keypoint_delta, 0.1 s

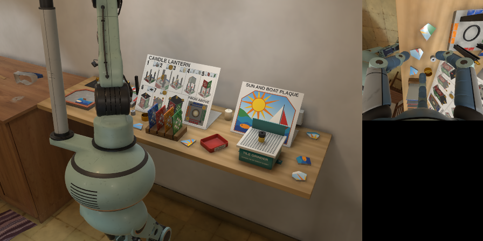R -348 688 1493, -1 100 1, 80 0 60, 62, tips 0 -39 146, 34 19 147, -33 19 147. Base. Camera 848, -1 51 86, 100 2 0

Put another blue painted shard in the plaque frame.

R555501466498499496504499502t500500500i500500500m499501499
